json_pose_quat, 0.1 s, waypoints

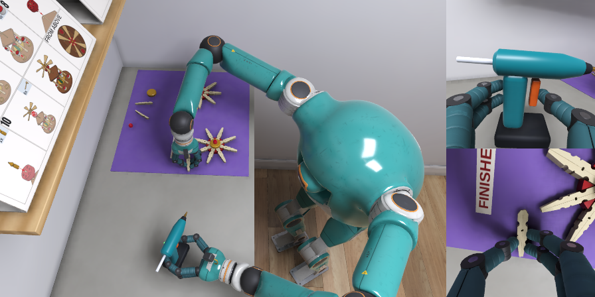R 474 -283 17, 1 -1 -100, -96 27 -1, 8, tips 0 -11 145, 12 16 146, -12 12 146. L 630 28 115, 67 -74 -8, -74 -67 -1, 46, tips 0 32 145, 12 -31 147, -12 -31 147. Base. Camera 633 372 1067, -24 -52 -82, -90 43 -1
{"right": {"position": [0.474, -0.283, 0.017], "rotation": [0.001, -0.604, 0.797, -0.006], "gripper": 0.008, "thumb": [0.000, -0.011, 0.145], "index": [0.012, 0.016, 0.146], "middle": [-0.012, 0.012, 0.146]}, "left": {"position": [0.630, 0.028, 0.115], "rotation": [0.269, 0.671, -0.302, 0.622], "gripper": 0.046, "thumb": [0.000, 0.032, 0.145], "index": [0.012, -0.031, 0.147], "middle": [-0.012, -0.031, 0.147]}, "base": [0.000, 0.000, 0.000]}

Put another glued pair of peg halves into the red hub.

{"right": {"position": [0.473, -0.284, 0.025], "rotation": [0.008, -0.605, 0.796, -0.003], "gripper": 0.000, "thumb": [0.000, -0.005, 0.143], "index": [0.012, 0.010, 0.145], "middle": [-0.012, 0.006, 0.143]}, "left": {"position": [0.630, 0.027, 0.116], "rotation": [0.269, 0.672, -0.297, 0.623], "gripper": 0.030, "thumb": [0.000, 0.026, 0.144], "index": [0.012, -0.026, 0.147], "middle": [-0.012, -0.026, 0.146]}}
